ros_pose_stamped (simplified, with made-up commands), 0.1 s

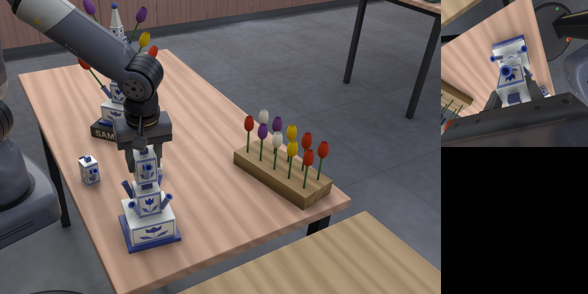R 302 -234 196, 7 16 -99, -92 39 0, 46. Base. Camera -129 -887 759, 59 58 -56, 72 -70 3
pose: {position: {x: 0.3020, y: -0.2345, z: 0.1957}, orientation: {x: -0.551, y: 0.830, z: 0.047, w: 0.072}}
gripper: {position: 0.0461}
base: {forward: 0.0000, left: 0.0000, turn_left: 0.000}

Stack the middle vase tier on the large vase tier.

pose: {position: {x: 0.3030, y: -0.2343, z: 0.1876}, orientation: {x: -0.551, y: 0.830, z: 0.046, w: 0.073}}
gripper: {position: 0.0363}
base: {forward: -0.0002, left: -0.0001, turn_left: 0.000}
